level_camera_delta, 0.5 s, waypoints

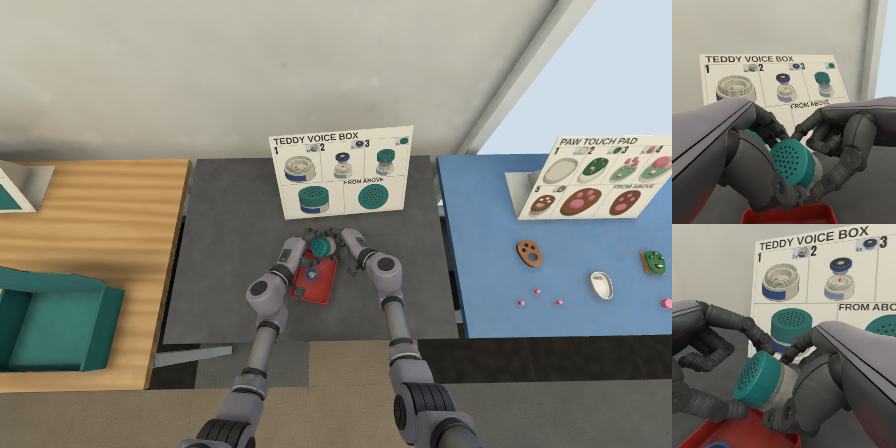R -21 850 258, -68 73 4, -9 -14 99, 33, tips 14 13 124, 23 78 126, 5 45 63, -12 43 56, -28 40 51. L -51 827 245, 62 72 32, 3 38 -92, 52, tips 15 -13 124, 23 -80 126, 5 -80 125, -11 -41 60, -27 -37 55. Base. Camera 933, 0 93 36, 100 0 0

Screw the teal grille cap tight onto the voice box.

R500498503488486494485t508537490i497465488m500500500r500500500l500500500 L499499501573585538485t502482498i499509499m500509498r500498496l500499496 B500500500
